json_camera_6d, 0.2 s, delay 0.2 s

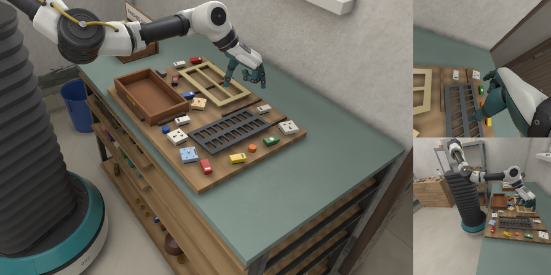R 110 -154 1012, -2 76 65, 100 4 -1, 63, tips 15 -7 124, 15 100 125, 6 44 74, -10 40 66, -21 39 60. Base. Camera 743, 4 -74 -67
{"arm": {"position": [0.110, -0.154, 1.012], "rotation": [0.037, -0.646, 0.763, 0.999, 0.042, -0.013], "gripper": 0.063, "thumb": [0.015, -0.007, 0.124], "index": [0.015, 0.100, 0.125], "middle": [0.006, 0.044, 0.074], "ring": [-0.010, 0.040, 0.066], "little": [-0.021, 0.039, 0.060]}, "base": [0.000, 0.000, 0.000]}

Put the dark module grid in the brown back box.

{"arm": {"position": [0.076, -0.067, 1.051], "rotation": [-0.212, -0.586, 0.782, 0.977, -0.144, 0.156], "gripper": 0.061, "thumb": [0.015, -0.005, 0.124], "index": [0.015, 0.099, 0.125], "middle": [0.006, 0.044, 0.075], "ring": [-0.010, 0.041, 0.066], "little": [-0.021, 0.039, 0.060]}, "base": [0.000, 0.000, 0.000]}
